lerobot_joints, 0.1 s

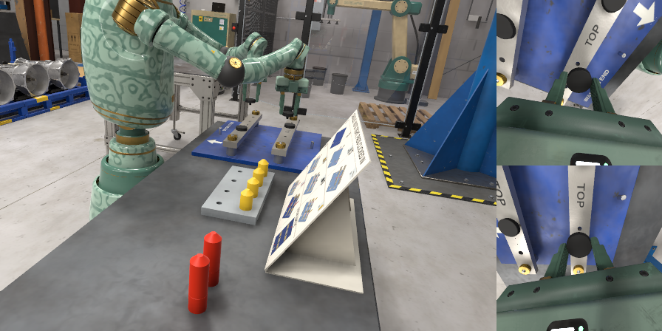R joints 70 6 -50 66 98 -135 3, 582 -79 166, 0 0 -100, 100 0 0, 40. L joints 65 25 -62 107 116 -140 33, 452 98 167, 0 0 -100, -100 0 0, 40. Torso joints 289. Base. Camera 361 -1385 464, 7 93 -37, 100 -4 9
{"right_j1.pos": 70.1, "right_j2.pos": 6.5, "right_j3.pos": -49.9, "right_j4.pos": 66.5, "right_j5.pos": 97.6, "right_j6.pos": -135.4, "right_j7.pos": 3.4, "right_grip.pos": 37, "left_j1.pos": 65.3, "left_j2.pos": 24.6, "left_j3.pos": -61.6, "left_j4.pos": 106.5, "left_j5.pos": 116.3, "left_j6.pos": -139.7, "left_j7.pos": 33.1, "left_grip.pos": 37, "t1.pos": 289.2, "forward.pos": 0.0, "left.pos": 0.0, "turn_left.pos": 0.0}

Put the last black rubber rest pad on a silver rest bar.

{"right_j1.pos": 68.6, "right_j2.pos": 5.9, "right_j3.pos": -49.6, "right_j4.pos": 65.0, "right_j5.pos": 93.7, "right_j6.pos": -132.2, "right_j7.pos": 0.1, "right_grip.pos": 28, "left_j1.pos": 62.3, "left_j2.pos": 24.0, "left_j3.pos": -60.5, "left_j4.pos": 105.2, "left_j5.pos": 112.4, "left_j6.pos": -138.9, "left_j7.pos": 30.2, "left_grip.pos": 28, "t1.pos": 289.2, "forward.pos": 0.0, "left.pos": -0.1, "turn_left.pos": 0.0}
